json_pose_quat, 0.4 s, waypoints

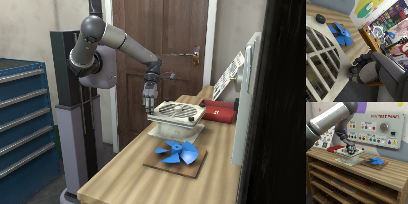R 427 -173 110, 0 0 -100, 19 -98 0, 26, tips 12 20 104, 20 59 105, 5 59 105, -8 34 56. Base. Camera 803 -1007 463, -38 86 -33, 91 41 0
{"arm": {"position": [0.427, -0.173, 0.110], "rotation": [0.001, -0.996, -0.093, 0.000], "gripper": 0.026, "thumb": [0.012, 0.020, 0.104], "index": [0.020, 0.059, 0.105], "middle": [0.005, 0.059, 0.105], "ring": [-0.008, 0.034, 0.056]}, "base": [0.000, 0.000, 0.000]}

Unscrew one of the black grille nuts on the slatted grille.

{"arm": {"position": [0.427, -0.172, 0.111], "rotation": [0.001, -0.999, -0.032, 0.000], "middle": [0.005, 0.058, 0.105], "ring": [-0.008, 0.034, 0.055]}}
